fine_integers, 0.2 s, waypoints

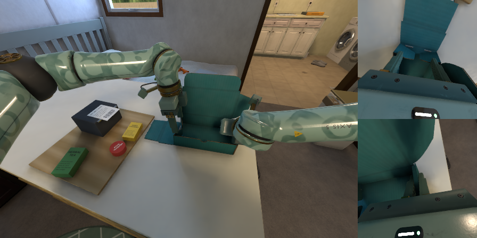R 610 -102 34, 70 3 -72, 4 -100 -1, 10. L 570 96 64, 0 -15 -99, 100 5 -1, 72. Base. Head 14 42. Camera 236 -1 391, 72 20 -67, 25 -97 -2
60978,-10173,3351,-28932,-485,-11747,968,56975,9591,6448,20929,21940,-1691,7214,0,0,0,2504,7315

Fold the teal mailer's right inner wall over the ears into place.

61131,-10973,1168,-28998,-465,-11804,687,57025,9701,5126,21059,22042,-1644,7273,1,2,1,2502,7321
